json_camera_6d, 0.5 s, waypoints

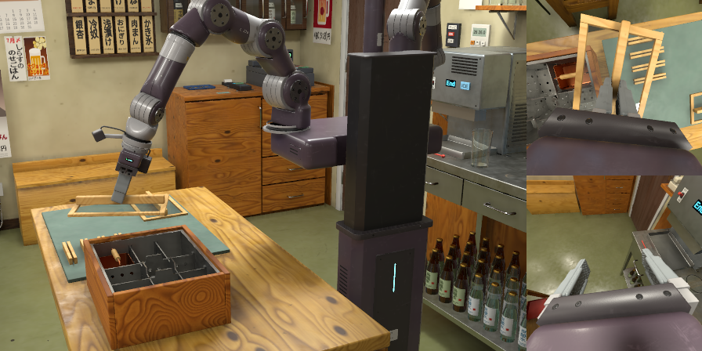R 514 -325 2156, -15 24 96, 92 -32 22, 94. L -346 49 1444, -35 91 23, -7 -28 96, 13. Base. Camera 1464, 0 -96 -28
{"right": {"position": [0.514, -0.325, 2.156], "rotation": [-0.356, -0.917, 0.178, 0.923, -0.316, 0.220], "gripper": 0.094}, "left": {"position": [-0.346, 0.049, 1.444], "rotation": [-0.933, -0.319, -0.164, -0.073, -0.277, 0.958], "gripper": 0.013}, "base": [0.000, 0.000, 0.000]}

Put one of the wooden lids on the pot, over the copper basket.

{"right": {"position": [0.514, -0.325, 2.156], "rotation": [-0.356, -0.917, 0.177, 0.923, -0.316, 0.220], "gripper": 0.094}, "left": {"position": [-0.275, 0.081, 1.349], "rotation": [-0.856, -0.230, -0.463, -0.408, -0.249, 0.878], "gripper": 0.000}, "base": [0.000, 0.000, 0.000]}
